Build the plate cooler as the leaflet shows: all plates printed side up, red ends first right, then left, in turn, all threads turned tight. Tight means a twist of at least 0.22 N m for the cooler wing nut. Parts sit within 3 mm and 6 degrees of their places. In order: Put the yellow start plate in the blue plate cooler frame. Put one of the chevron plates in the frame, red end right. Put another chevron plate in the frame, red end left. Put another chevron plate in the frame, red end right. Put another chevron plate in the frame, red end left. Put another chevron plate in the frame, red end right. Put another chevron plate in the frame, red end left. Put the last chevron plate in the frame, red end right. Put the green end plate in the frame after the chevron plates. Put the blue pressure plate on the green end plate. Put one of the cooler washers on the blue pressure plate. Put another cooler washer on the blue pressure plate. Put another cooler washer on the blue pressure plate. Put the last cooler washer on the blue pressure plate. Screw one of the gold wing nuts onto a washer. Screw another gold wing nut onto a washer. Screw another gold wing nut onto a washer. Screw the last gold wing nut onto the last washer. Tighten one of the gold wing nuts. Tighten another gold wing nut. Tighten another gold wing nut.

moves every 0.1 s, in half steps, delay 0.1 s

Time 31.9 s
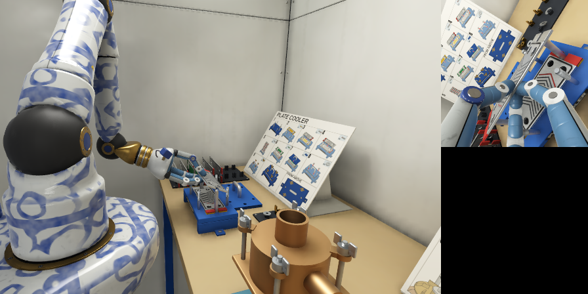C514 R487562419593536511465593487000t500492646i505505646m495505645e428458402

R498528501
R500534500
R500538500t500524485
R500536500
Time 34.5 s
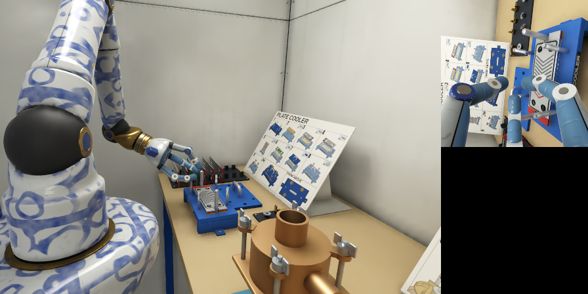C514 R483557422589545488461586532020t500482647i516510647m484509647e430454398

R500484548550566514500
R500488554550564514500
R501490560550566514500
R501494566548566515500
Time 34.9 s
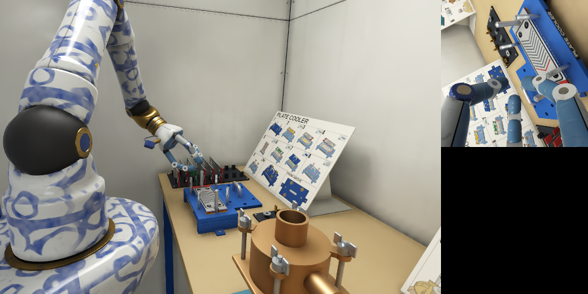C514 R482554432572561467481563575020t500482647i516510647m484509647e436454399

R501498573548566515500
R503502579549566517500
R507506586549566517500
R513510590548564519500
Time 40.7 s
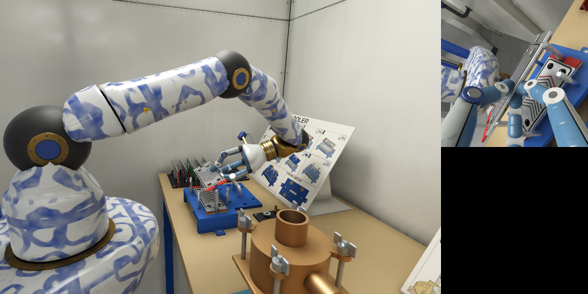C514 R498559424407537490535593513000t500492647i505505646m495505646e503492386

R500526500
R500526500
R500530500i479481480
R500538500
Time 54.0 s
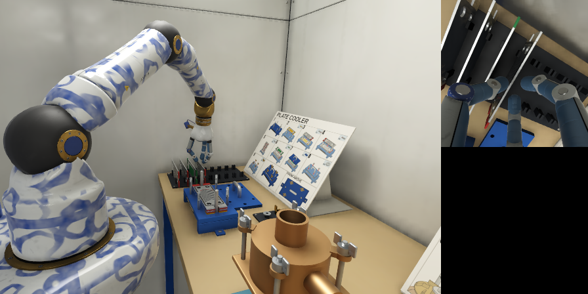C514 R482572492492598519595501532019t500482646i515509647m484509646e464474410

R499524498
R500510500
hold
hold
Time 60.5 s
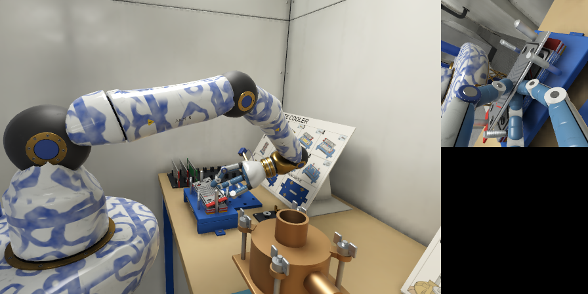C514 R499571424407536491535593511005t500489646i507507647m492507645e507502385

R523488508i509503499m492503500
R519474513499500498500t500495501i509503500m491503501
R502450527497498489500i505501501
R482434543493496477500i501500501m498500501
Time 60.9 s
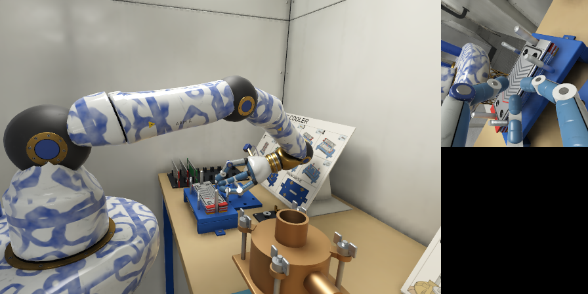C514 R503567427408538491537592511019t500483646i515509646m484510646e507504386

R459442566492496459500m501499501
R444462590493494443500
R434478608500492431500
R433490616509492426500
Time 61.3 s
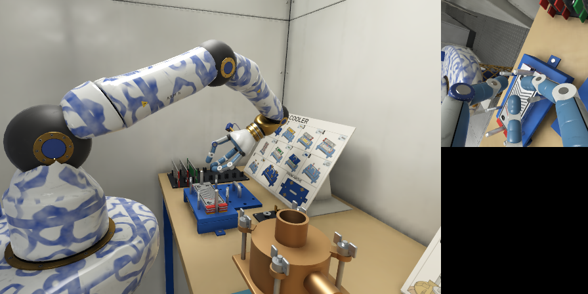C514 R494558442426565484565576508020t500482647i515509647m484509647e496486393

R431498619520492427500
R431508619530492433500
R428518614537492441500
R427524603539492451500
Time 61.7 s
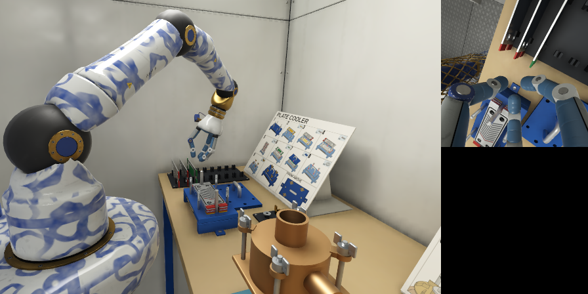C514 R480560467467594494592533521020t500482647i515509647m484509647e473470402

R432524585537490464500
R442526565532492474500
R462532541523494485500
R479538521514498492500
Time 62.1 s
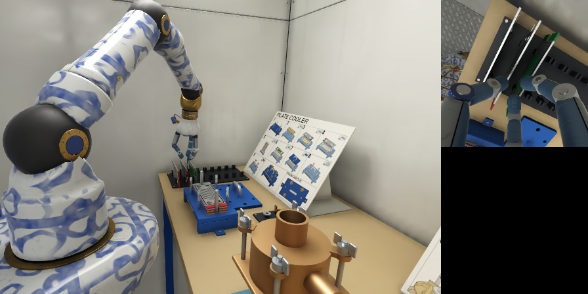C514 R467566485491598515595504531020t500482647i515509647m484509647e458465405

R493542506
R498542501
R500534500
R500522500
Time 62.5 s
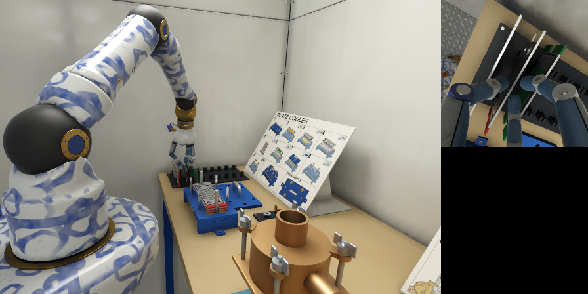C514 R466574486493598519595501532020t500482647i515509647m484509647e457467408

R501510498
hold
hold
hold
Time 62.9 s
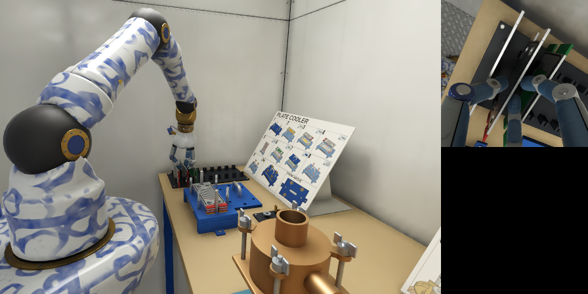C514 R466576486493598519595501532020t500482647i515509647m484509647e457468408

Rt500503500i498499500m503499500
R500500500t500505500i496497500m505498500
Rt500505500m505497500
Rt500505500i496497500m505497500
Rt500505500i495498500m505497500
Rt500505500i495498500m505497500
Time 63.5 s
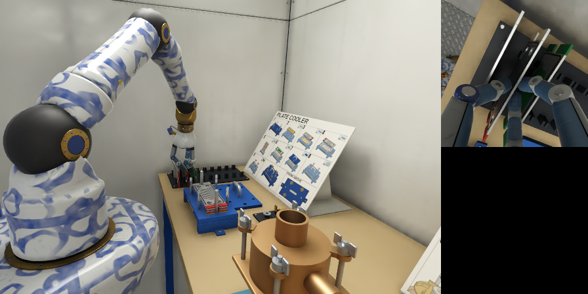C514 R466576486493598519595501532009t500487647i512506647m489506647e457468408

Rt500500499i495497500m505497500
Rt500502499i498498499m502498499
Rt500511494i489492492m512492491
Rt500521489i480487484m521487483
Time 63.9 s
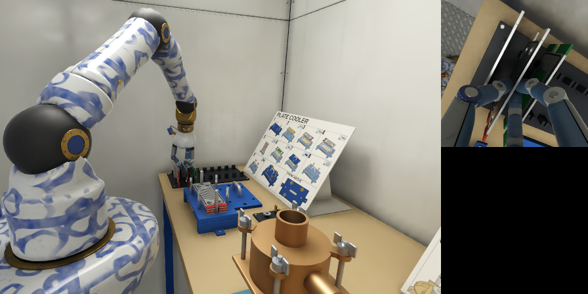C514 R466576486493598519595501532004t500488647i508505648m493505648e457468408

R500496500t500525484i474484478m526483477
R500484500
R500468500i476484479m524483479
R500442500t500523485i475484478
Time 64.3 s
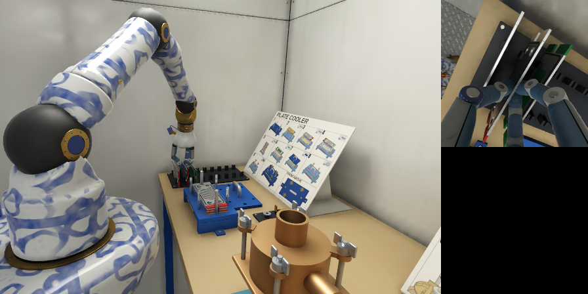C514 R466575486493598519595501532000t500491646i506504646m495504646e457468408

R499422498499498498500
R499422484494490495500
R498434465488480489500
R497446440478464482500
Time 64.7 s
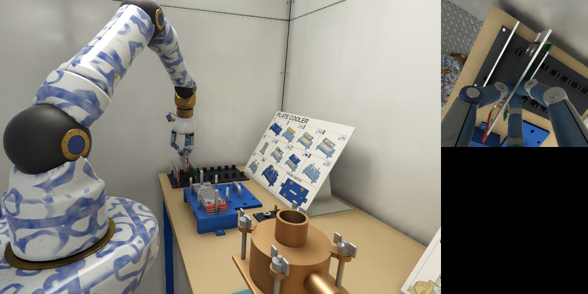C514 R466561485494598518594500535000t500491646i506504645m495504646e455461403

R498454417468452476500
R504460401461442474500
R510464393458436473500
R514468393456432473500
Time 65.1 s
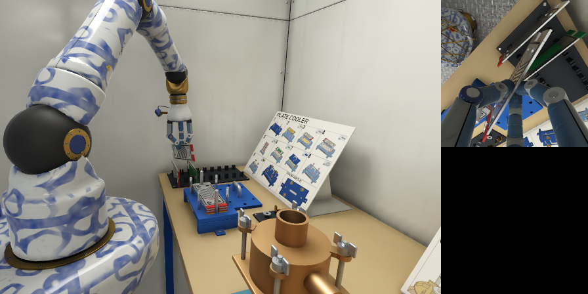C514 R466551468507600498577496564000t500491646i506504645m495504646e449454396

R519472396453430475500
R525480403451432475500
R527486408451432477500m523482479
R529490416449432478500
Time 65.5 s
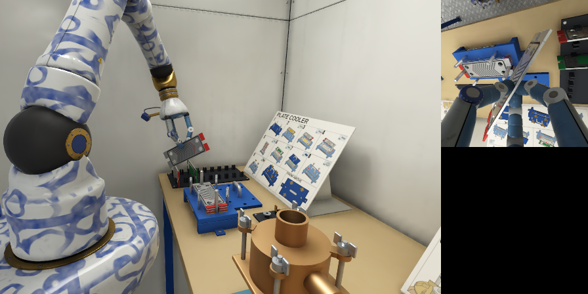C514 R471545446531592477537510592000t500491646i505504645m495504646e444448389

R531494424450432480500
R532502434448434480500
R530508441448434480500
R529514452448434480500
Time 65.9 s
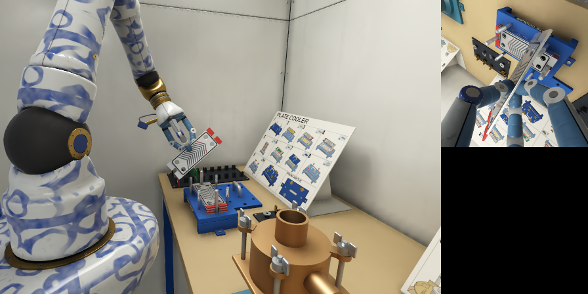C514 R478544429557576470494541591000t500491646i505504645m495504646e441445385

R527518458447434483500m525484478
R523524466447434483500
R519530473447436483500
R513536481446436481500
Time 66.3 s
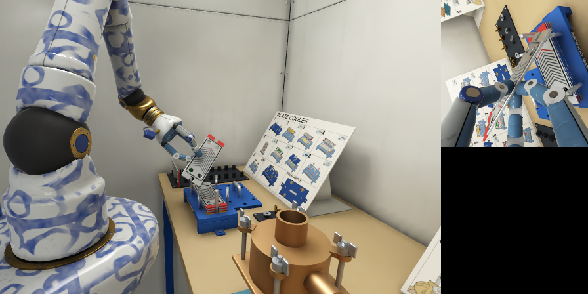C514 R485547421579557478464572559000t500491646i506504645m495505646e439446386

R511540486446436481500
R503540491451442483500e497532547
R498538494458450485500e499534544
R498530499470464490500
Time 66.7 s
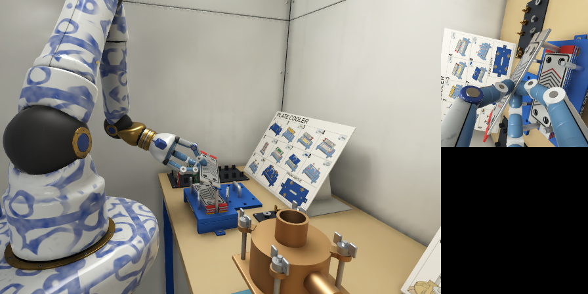C514 R487554418591541498459591510000t500491646i506504645m495505646e438451395

R498520499482478495500
R498508499491490497500
R499502498
R500500500500500500500
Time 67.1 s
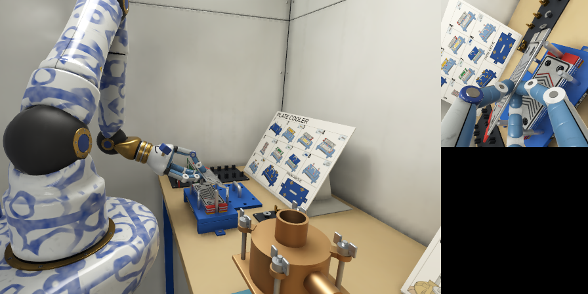C514 R487558418593537509465593488000t500491646i506504645m495505646e437455400

hold
hold
R502508499502500499500
R501520498504498501500
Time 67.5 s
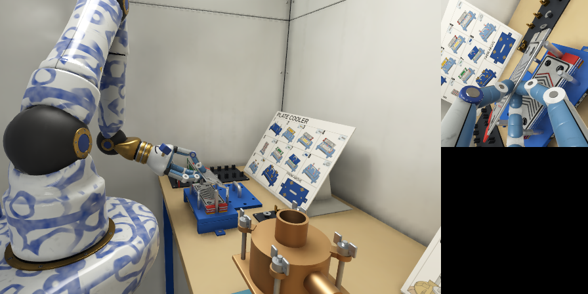C514 R487559419593537509465593488000t500491646i506504645m495505646e437455400

R502526499
R500528500
R499534498
R498536499
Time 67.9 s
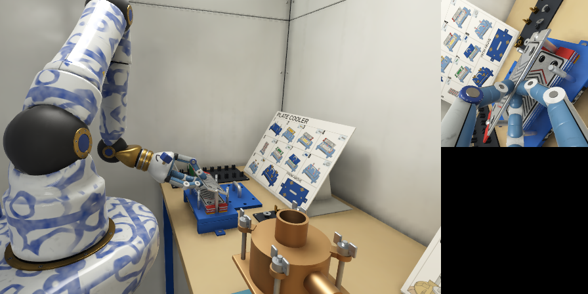C514 R487564418593536511465593489000t500491646i505504645m495504646e437460405

R500532500t500522486
R498524499
R498514499m525483478
hold
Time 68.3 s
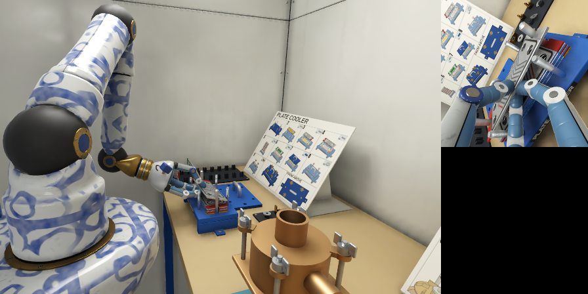C514 R487570418593536511465593489000t500492646i506504645m495505646e437466410

hold
R500498500t500517490i480488485m520487485
R498496501t500506497i493495496m507495496
Rt500499500i501500500m499500500
R496496499t500498500
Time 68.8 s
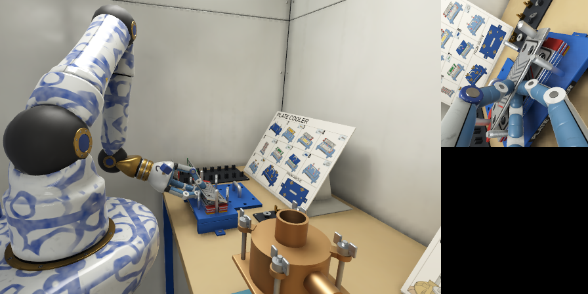C514 R487570418592537511465593489001t500491646i506506646m495506646e437466411

R486496496t500498500i501500499m499500499
R479494492t500498500i501500499m499500499
R476484490502502499500t500494500i505502499m494502499
R479470492504504501500t500493500i507503500m491503500
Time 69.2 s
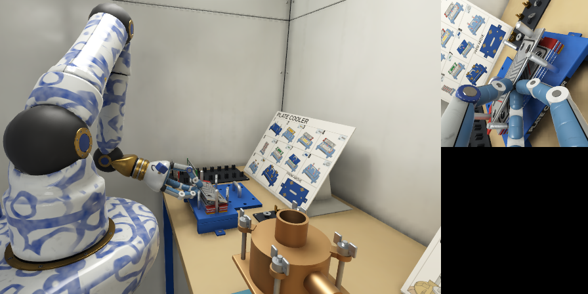C514 R484569417592537511464593489006t500488646i508506646m493507646e436466410

R486454494510512505500t500495500m490501500
R494446495517524509500i504501501m495501501
R498462499529540514500
R494484502539552520500m501500500
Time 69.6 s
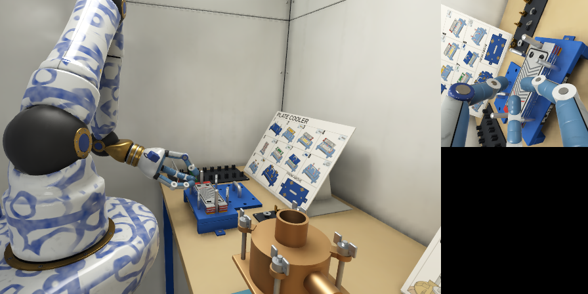C514 R481560416591541503459591503020t500482646i515509646m484510646e435457401

R488498508546560522500
R481502514548564521500
R477504521548564521500
R473504529548564521500
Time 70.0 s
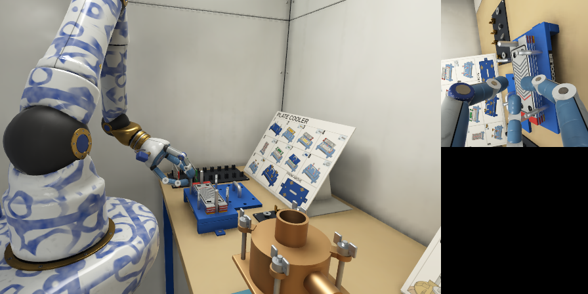C514 R477560417580556481459576551020t500482646i515509646m484510646e439452395

R471502534548566521500
R468504541548566521500
R467504552548566519500
R466504560546566520500
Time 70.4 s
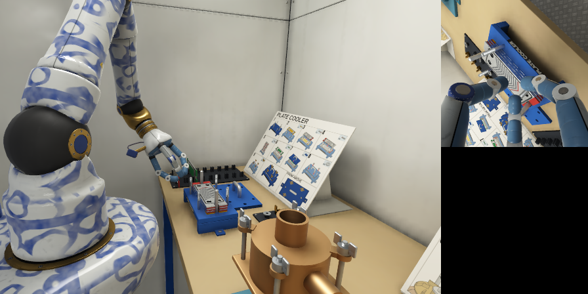C514 R470562425559576471485546588020t500482646i515509646m485509646e442450393

R467504571544568520500
R471504576544568522500
R473504583544568522500
R476504589544568522500
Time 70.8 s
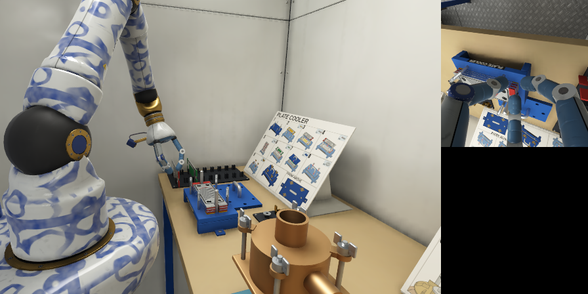C514 R462563440532591475527516595020t500482646i515509646m485509646e445452394

R481506598542570523500
R487506602540570523500
R494506604541568525500
R498508605539566526500
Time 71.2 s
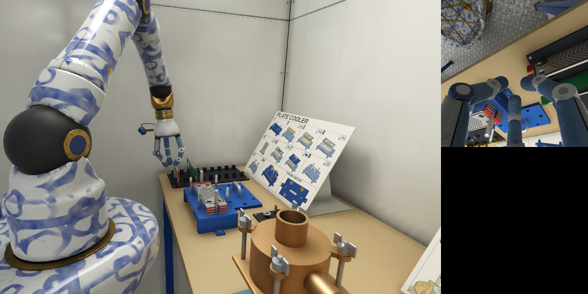C514 R457564462509599493571499571020t500482646i515509646m485509646e449455398

R505508593534558523500
R508510577529548520500
R509518552521532515500
R506530527513518509500
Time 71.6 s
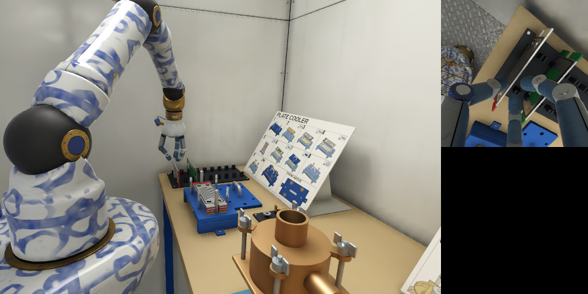C514 R458566481494599515593500537020t500482646i515509646m485509646e454460402

R501542510
R501544502
R499536498
R499522498
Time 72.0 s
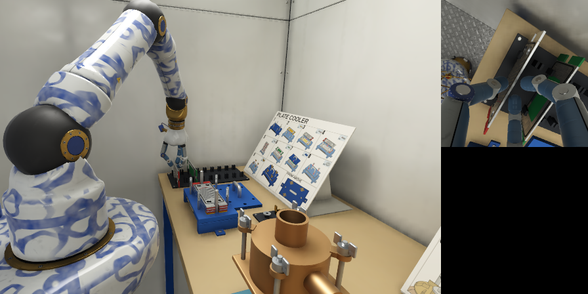C514 R458574484493598519595501532020t500482646i515509646m485509646e456465406

R499510498
hold
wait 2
Rt500505500i496498500m503497500
hold
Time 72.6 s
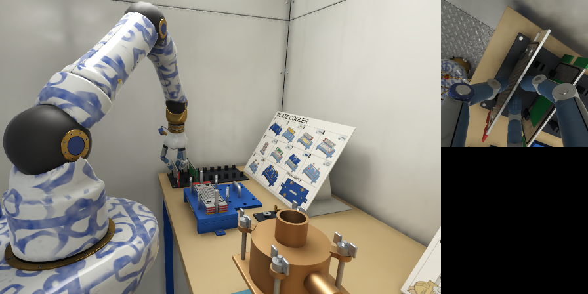C514 R458576484493598519595500533020t500482646i515509646m485509646e456466406

Rt500505500i496498500m504498500
Rt500505500i496497500m504498500
Rt500505500i496497500m504498500
Rt500505500i496497500m504498500
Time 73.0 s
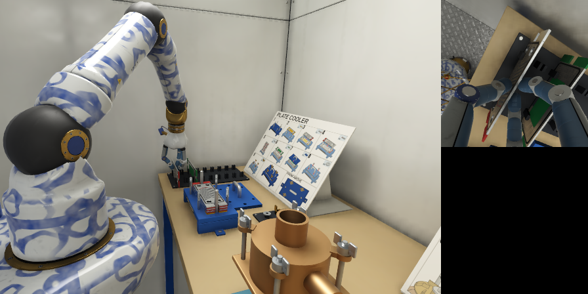C514 R458576484493598519595500533009t500488647i511507647m488507646e456466406

Rt500499500i495497500m502499500
Ri495496499m500500499
Rt500503499i498498499m502498499
Rt500513495i488492492m512492493
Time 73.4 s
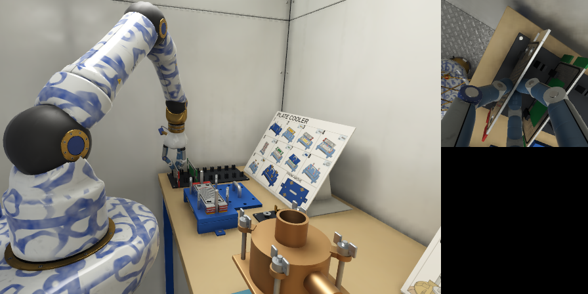C514 R458576484493598519595500533005t500488647i507505648m491506647e456466406

Rt500521489i479487483m522487485
Rt500525484i473483476m526484478
R500490500m524484479
R502472499m524484480
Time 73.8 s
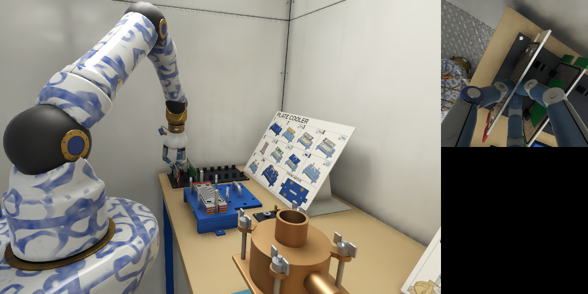C514 R458576484493598519595500533000t500491647i505505646m494505645e456466407

R505450496498502501500
R510430493495502504500
R527430477488504508500
R547446456479506513500
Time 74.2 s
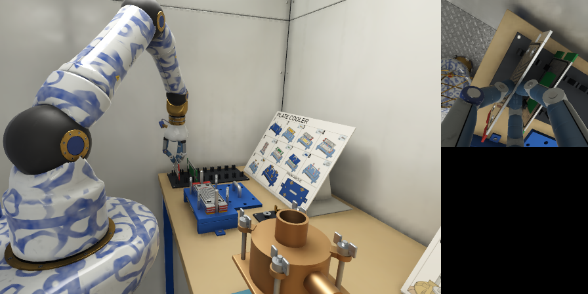C514 R459567483492598518595502532000t500492646i505505646m495505645e456462403

R565464430470506524500
R579472407461508537500
R584478391461508549500m524484480
R581486382463506559500
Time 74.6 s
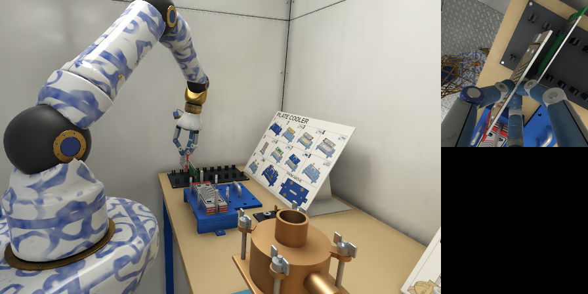C514 R471558469476597499594523525000t500492646i505505646m495505645e465462399

R578494376471506569500
R577504373480508579500e627584458
R574512378491508582500
R568518392502508575500
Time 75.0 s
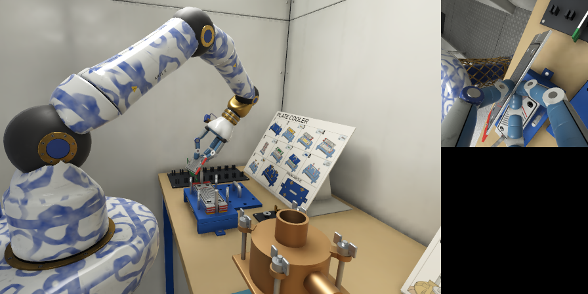C514 R486555443434574483573568512000t500492646i505505646m495505645e488473392

R552520415507506558500
R537516443508504539500
R520510469504504522500
R507504488501502510500
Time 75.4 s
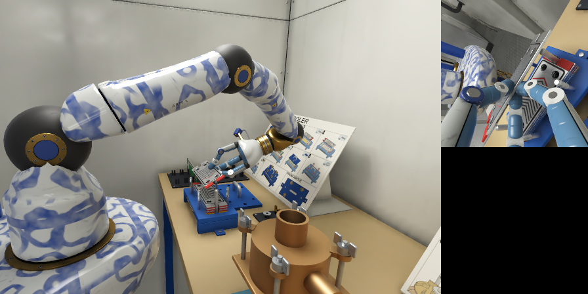C514 R497558425409540489539591513000t500492646i505505646m495505645e505491382

hold
hold
R499510498
R499520498499498502500
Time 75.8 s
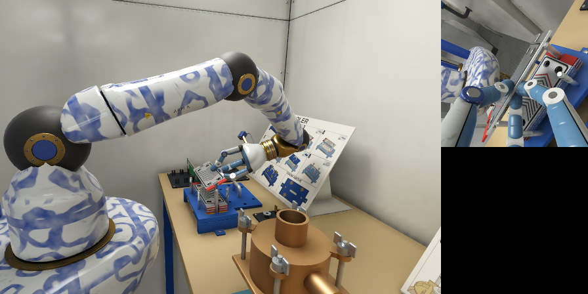C514 R498558424407536491535593513000t500492646i505505646m495505645e506493381

R502526499
R502528499
R499532498
R500534500
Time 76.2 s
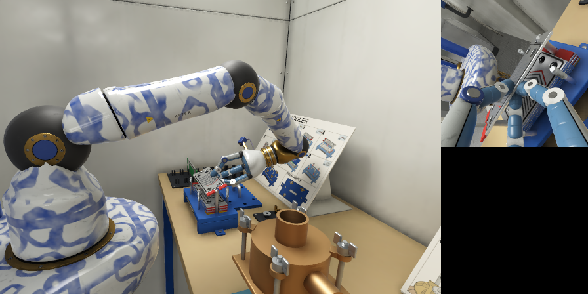C514 R498563424407535490534593513000t500492646i505505646m495505645e507497382

R500532500m524484479
R500524500
hold
R500504500
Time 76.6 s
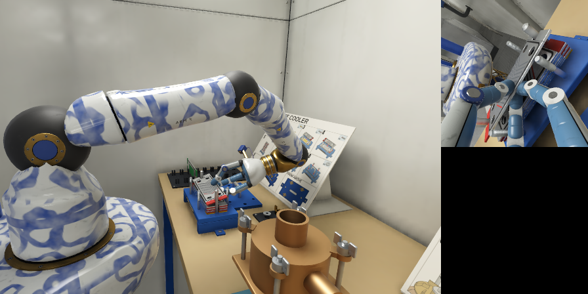C514 R498570424407535489534593513000t500492646i505505646m495505645e508502383

hold
hold
R500498500t500512493i486491490m513491491
R500496500t500501500i499500500m501500500
Rt500499500i501500500m499500500
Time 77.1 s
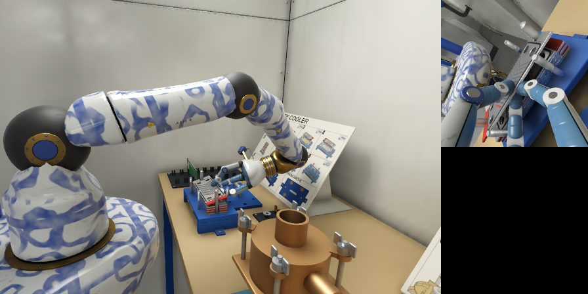C514 R498570424407535489534593513000t500492646i505505646m495505645e508502383

R502496501t500498500i501500500m499500500
R509496503t500498499i501500499m498500499
R519496507t500497499i502500499m498500499
R523488508t500493500i508502499m493502500
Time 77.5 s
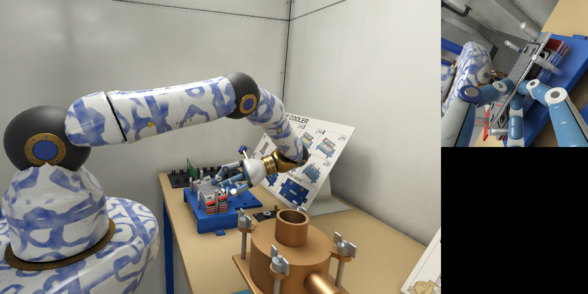C514 R499570424407536490534593513005t500489646i507508647m492507646e508503383

R521476513499500498500i509502500m491503501
R504452526497500489500m492502501
R485434542493498475500i503501501m497500501
R466440569491496457500t500499500i501500500
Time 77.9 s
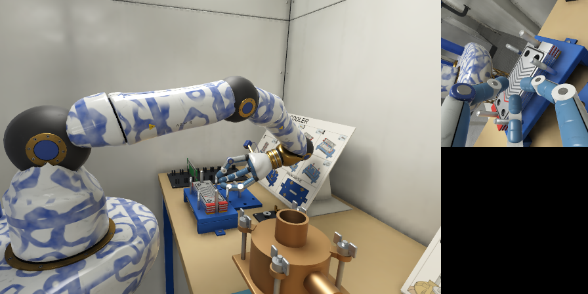C514 R503564427408539489537592512019t500483646i515509646m484510646e507502385

R453462594493496442500
R446482612501496429500
R446494621510496424500
R448504624520494427500
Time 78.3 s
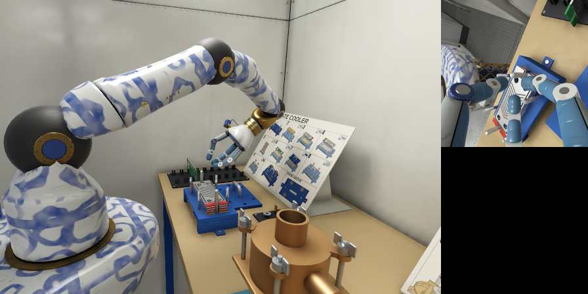C514 R494557446431570484570571510020t500482646i516509646m484509647e492483395

R448512624528494433500
R444522619537492441500
R440526612539490451500
R444528592537490464500
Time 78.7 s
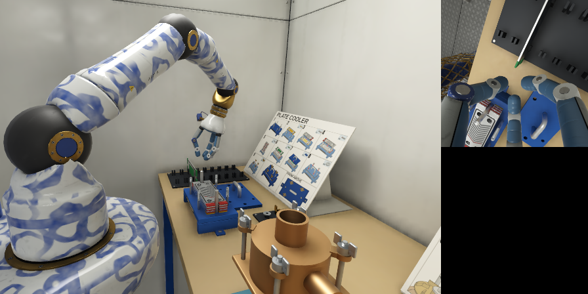C514 R484560472472596497593528522020t500482646i516509646m484509647e472471403

R452528569532492474500
R469532543522494483500
R482538522512496492500
R494544508
